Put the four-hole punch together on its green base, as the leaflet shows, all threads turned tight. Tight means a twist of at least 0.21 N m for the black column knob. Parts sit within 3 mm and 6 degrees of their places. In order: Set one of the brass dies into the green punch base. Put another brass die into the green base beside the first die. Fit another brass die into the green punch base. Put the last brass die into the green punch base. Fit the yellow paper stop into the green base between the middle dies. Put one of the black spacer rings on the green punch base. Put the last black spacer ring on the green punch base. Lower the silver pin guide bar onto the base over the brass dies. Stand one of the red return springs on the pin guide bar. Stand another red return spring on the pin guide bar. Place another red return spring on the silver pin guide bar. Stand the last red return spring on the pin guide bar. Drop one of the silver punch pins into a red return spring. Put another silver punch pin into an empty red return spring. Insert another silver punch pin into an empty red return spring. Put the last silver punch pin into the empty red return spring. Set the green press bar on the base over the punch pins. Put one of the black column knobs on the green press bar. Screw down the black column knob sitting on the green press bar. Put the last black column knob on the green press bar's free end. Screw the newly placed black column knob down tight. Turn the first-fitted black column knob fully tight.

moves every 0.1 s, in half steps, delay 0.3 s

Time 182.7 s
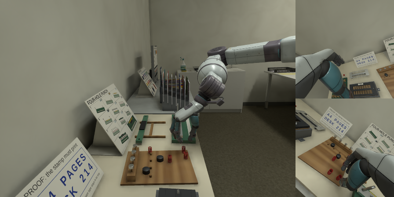C515 R540603442499600500400499496025t521535653i534580655m509580655e610521548 L529474352500600500598500521119t522514652i530370654m506370654e611472271

R500526500
R500514500500500500500
hold
hold
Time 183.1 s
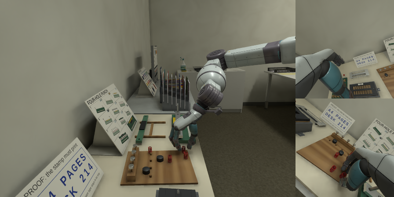C515 R539612442500600500400500495025t521535653i534580655m509580655e609526547 L529474352500600500598500521119t522514652i530370654m506370654e611472271

Rt500502500i500498500m500498500
Rt500505500i500495500m500495500
Rt500505500i500495500
Rt500505500i500495500m500495500
Rt500505500i500495500m500495500
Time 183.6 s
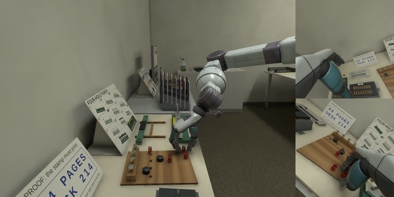C515 R539614442500600500400500495025t521535653i534580655m509580655e609527546 L529474352500600500598500521119t522514652i530370654m506370654e611472271

Rt500504500i500495500m500495500
Rt500505500i500494500m500495500
Rt500500499i500499500m500495500
Rt500502499i500498499m500499499
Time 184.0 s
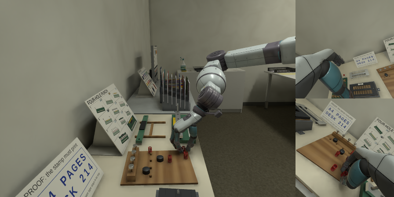C515 R539614442500600500400500495012t522541653i534574655m509574655e609527546 L529474352500600500598500521119t522514652i530370654m506370654e611472271

Rt500506498i499497498m500499498
Ri499497499m500500499
Rt501505499
hold
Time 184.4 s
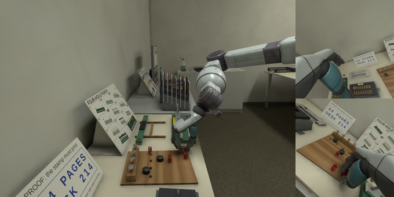C515 R539614442500600500400500495009t521541653i534572655m509570655e609527546 L529474352500600500598500521119t522514652i530370654m506370654e611472271

hold
R500484500m500498499e499486501
R500466500e502478507
R499448507e509472514
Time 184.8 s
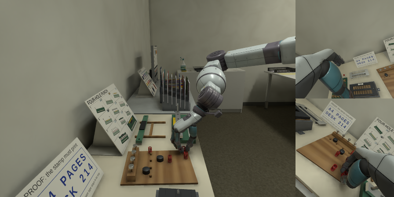C515 R539614442500600500400500495008t521543653i534572655m509571654e609527546 L529474352500600500598500521119t522514652i530370654m506370654e611472271

R502440516e514470517
R502432527t501505499i500496499
R502434535
R502440547
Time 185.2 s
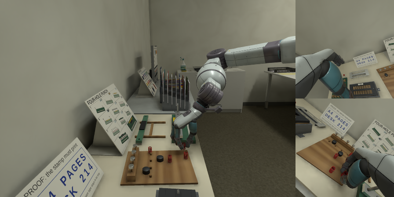C515 R539608443500600500400500495008t521543653i534572655m509571654e610524547 L529474351500600500598500521119t522514652i530370654m506370654e611472271

R501442551
R501450557500498500500
R501456562e554472536
R501464568
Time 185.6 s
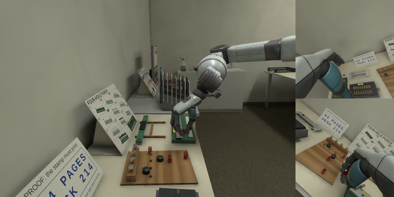C515 R539594450499600500400499496007t521543653i534571655m509571654e617517554 L529474352500600500598500521119t522514652i530370654m506370654e612472271

R501474571
R502492574
R502508574
R501534562500498497500
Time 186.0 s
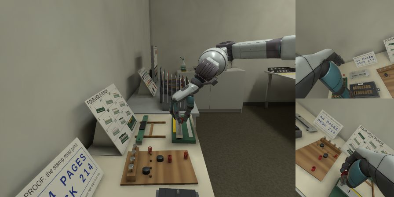C515 R540584463499600500400499495007t521543653i534571655m509571654e629512561 L529474352500600500598500521119t522514652i530370654m506370654e611472271

R500554547
R499562530500500500500
R500560514
R500548506e496504499
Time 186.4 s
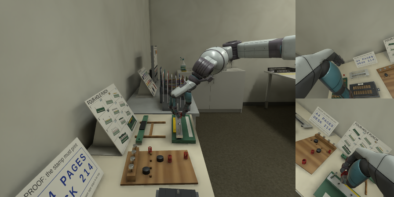C515 R540585476500600500400500494007t521543653i534571655m509571654e640512567 L529474352500600500598500521119t522514652i530370654m506370654e611472271

R500534500
R499516499
hold
hold
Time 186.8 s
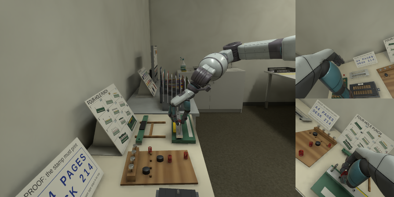C515 R540598482500600500400500494007t521543653i534571655m509571654e642514567 L529474352500600500598500521119t522514652i530370654m506370654e611472271

hold
R499502501501500496500
R493506502503500486500
R487508499502500477500
R484508499502500474500
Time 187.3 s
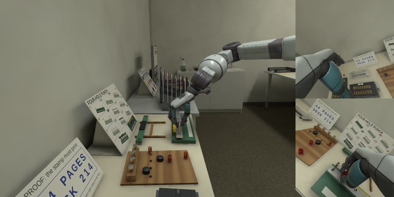C515 R540600482500600500400500494007t521543653i534571655m509571654e641515567 L529474352500600500598500521119t522514652i530370654m506370654e611472271

R487508499501500476500
R492508500501500484500
R499508501
R504504501
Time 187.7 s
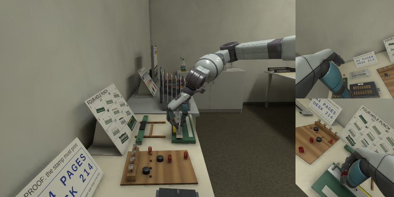C515 R539602482514599501401514494007t521543653i534571655m509571654e635514564 L529474352500600499598500521119t522514652i530370654m506370654e611472271

R507502501
R508502500499500510500
R508504500499500521500
R510504501498500528500
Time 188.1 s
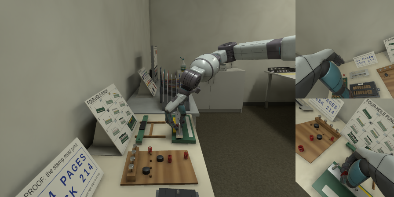C515 R538603482520598502402521494007t522543653i534571655m509571654e632515563 L529474352500600500598500521119t522514652i530370654m506370654e611472271

R510504501498500528500
R507504501499500518500
R503502500499500507500t502505499i498496499
hold
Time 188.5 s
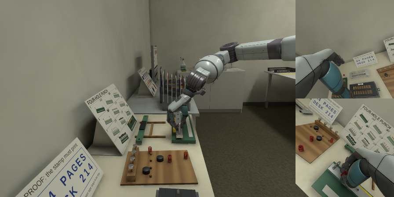C515 R539604482508600501401508494007t522543653i534571655m509571654e637516565 L529474351500600500598500521119t522514652i530370654m506370654e611472271

hold
Rt501504499m500499500
Rt500502499i500499499
Rt500500499i501500500m500501500
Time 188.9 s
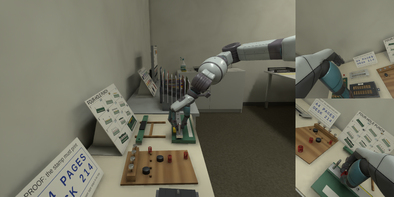C515 R540604482500600500400500494007t522543653i534571655m509570654e640516567 L529474352500600500598500521119t522514652i530370654m506370654e611472271

Rt500499500i500501500
Ri500501500m500502500
Rt500499500i500501500
Rt500497500i500503500m500504500
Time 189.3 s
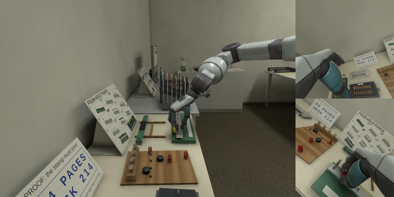C515 R540604482500600500400500494008t522542653i534572655m509571654e640516567 L529474352500600500598500521119t522514652i530370654m506370654e611472271

Ri500503500
Rt500498500
Rt500501500
Rt500501500
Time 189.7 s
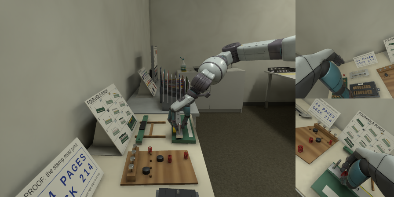C515 R540605482500600500400500494013t522540653i534574655m509574654e640516567 L529474352500600500598500521119t522514652i530370654m506370654e611472271

Ri500500499
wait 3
R500478500t500499500i500502500m500502500
R500454497t500495500i500505500m500505500
R501428484m500505500e503480503
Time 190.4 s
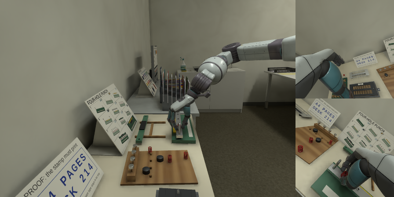C515 R540604482500600500400500494015t522540653i534576654m509575654e640516567 L529474352500600500598500521119t522514652i530370654m506370654e611472271

R502418466e487476496
R499426435t500499500
R500454408
R499484391
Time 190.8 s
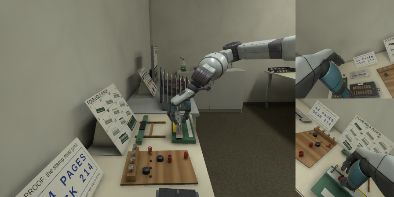C515 R540593480500600500400500494024t521536653i534580654m509580654e641514567 L529474352500600500598500521119t522514652i530370654m506370654e611472271

R501508387e407510447
R501526387e405510443
R501536392
R501550398
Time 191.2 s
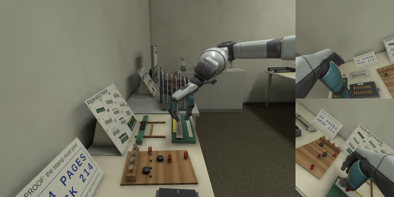C515 R540585461500600500400500494025t521535653i534581654m509581654e629513562 L529474351500600499598500521119t522514652i530370654m506370654e611472271

R500554408
R500554439e452530454
R499546469e475520474
R501526490
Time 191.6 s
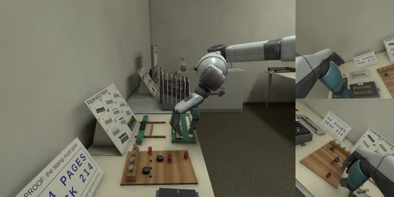C515 R540594439500600501400500494025t521535653i534581654m509581654e610517548 L529474351500600499598500521119t522514652i530370654m506370654e611472271

R501510499
hold
R500500500
R499502499
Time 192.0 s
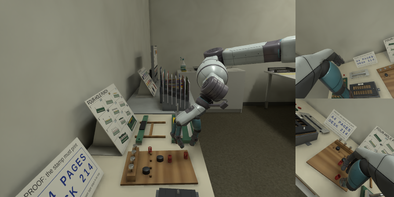C515 R540602432500600501400500494025t521535653i534581654m509581654e603522541 L529474352500600500598500521119t522514652i530370654m506370654e612472271

R497518494
R497534492
R498546493
R498546496e496518493
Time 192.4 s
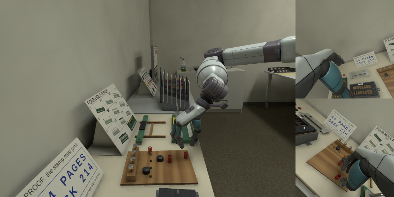C515 R539602432500600501400500494025t521535653i534581654m509581654e603522541 L529474351500600500598500521119t522514652i530370654m506370654e612472271

R499538499e497514494
R500526500e499508499
R500514500e500506500
R500504500
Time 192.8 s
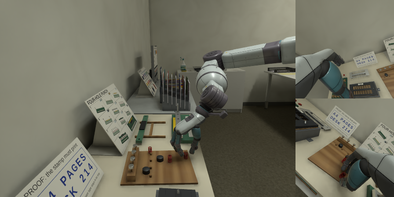C515 R539611431500600501400500494025t521535653i534581654m509581654e601527539 L529474352500600500598500521119t522514652i530370654m506370654e612472271

hold
Rt500502500i500499500m500499500
Rt500505500i500496500m500495500
Rt500505500
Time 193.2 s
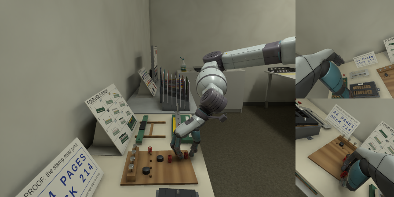C515 R539614431500600501400500494025t521535653i534581654m509581654e601528538 L529474352500600500598500521119t522514652i530370654m506370654e611472271

Rt500505500i500496500m500495500
Rt500504500i500496500m500495500
Rt500504500i500496500m500495500
Rt500504500i500496500m500495500
Rt500505500i500495500m500495500
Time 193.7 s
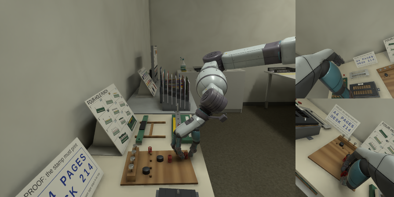C515 R539614431500600501400500494016t522540653i534577654m509576654e601528538 L529474352500600500598500521119t522514652i530370654m506370654e611472271

Rt500499500i499500500m500498500
Rt500504498i499499499m500499499
Rt500505498i499498499
Rm500499499
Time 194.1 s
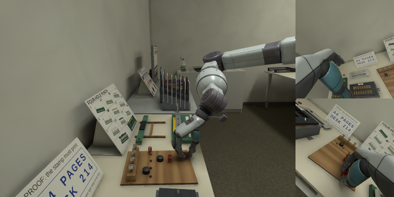C515 R539614431500600501400500494008t521543654i534573655m509571655e601528538 L529474352500600500598500521119t522514652i530370654m506370654e611472271

hold
hold
R500484500
R500466503
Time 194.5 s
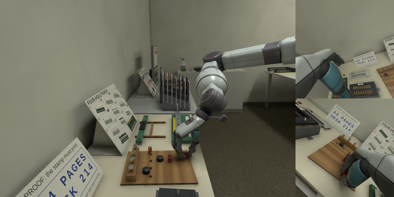C515 R539614431500600501400500494008t521544653i534574655m509570654e601528538 L529474352500600500598500521119t522514652i530370654m506370654e611472271

R500446511
R500438523e517466525
R501436537e528460535
R504442548t501504499e539464543
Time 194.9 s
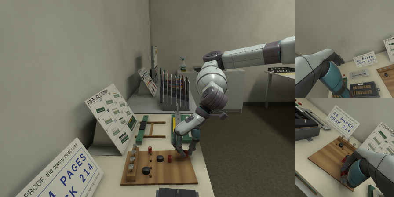C515 R539612431500600501400500494008t521544653i534574655m509570654e601527539 L529474352500600500598500521119t522514652i530370654m506370654e611472271

R503446558e546468544
R503452564e553470548
R501458568e556474546
R503462569i499497499e562478548
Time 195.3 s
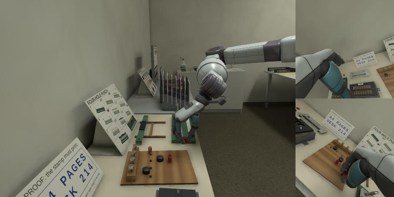C515 R539599436500600500400500494008t521544653i534574655m509570654e607520546 L529474351500600500598500521119t522514652i530370654m506370654e612472271

R503466572m500498499e563482544
R503472575e564486540
R503476575e566486538
R503480578e567488537
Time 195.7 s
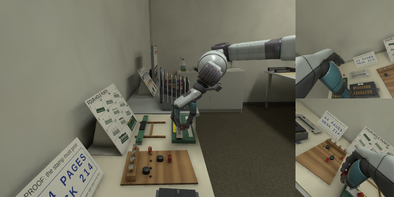C515 R540588452500600500400500494008t521544653i534574655m509570654e619514555 L529474352500600500598500521119t522514652i530370654m506370654e612472271

R503484578e567490534
R502488579
R502496579
R504504579
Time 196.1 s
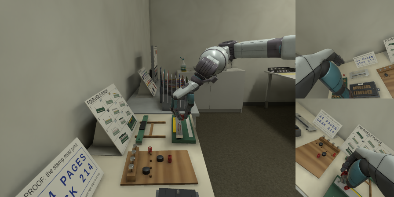C515 R541583468500600500400500494007t521544653i533574655m509570654e633511564 L529474352500600500598500521119t522514652i530370654m506370654e612472271

R503512578
R503520575
R503536566
R503548558
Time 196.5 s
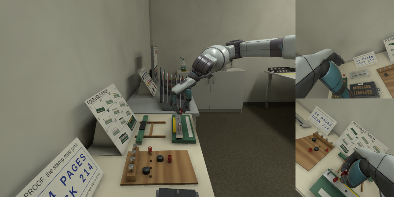C515 R542582484500600500400500494007t521544653i533574655m509570654e647510569 L529474352500600500598500521119t522514652i530370654m506370654e612472271

R499558541
R499560524
R499550510
R500536503
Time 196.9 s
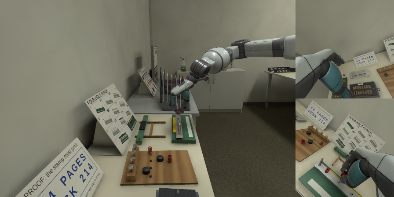C515 R543589499500600500400500494007t521544653i533574655m509570654e657511572 L529474352500600500598500521119t522514652i530370654m506370654e612472271

R500518500
hold
hold
R500500500
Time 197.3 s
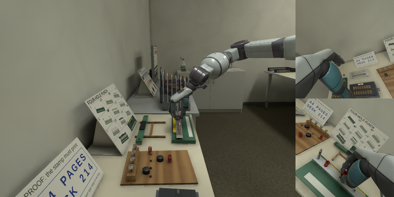C515 R542599502500600500400500494007t521544653i533573655m509570654e656513572 L529474352500600500598500521119t522514652i530370654m506370654e612472271

hold
R497502500500500494500
R493506499501500484500
R489508497502500474500e450496485
R486510497502500472500
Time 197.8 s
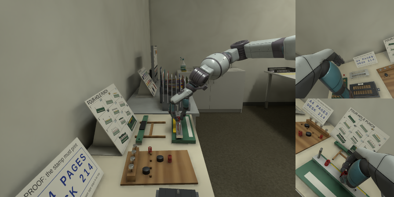C515 R543600502500600500400500494007t521544653i533573655m509570654e656513572 L529474352500600500598500521119t522514652i530370654m506370654e612472271

R489508497502500477500
R496510499501500487500
R501506501
R506502503
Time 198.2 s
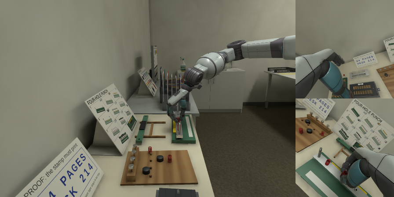C515 R541602502515599501401515494007t521544653i533574655m509570654e648512570 L529474352500600499598500521119t522514652i530370654m506370654e611472271

R507502501500500506500
R508502500499500516500
R510504501498500526500
R511504503498500528500
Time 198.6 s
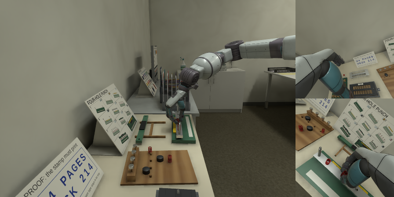C515 R541603502521598501402521494007t521544653i533574655m509570654e645513569 L529474352500600500598500521119t522514652i530370654m506370654e611472271

R510504498499500524500
R506504497499500513500
R500502500
hold
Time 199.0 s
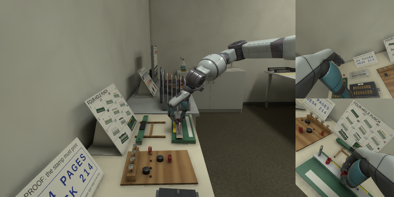C515 R542604502506600501400506494007t521544653i533574655m509570654e653513571 L529474351500600500598500521119t522514652i530370654m506370654e611472271

hold
Rt500502500i500498500m500499500
Rt500501500i500499500m500499500
Rt500499500i500501500m500501500
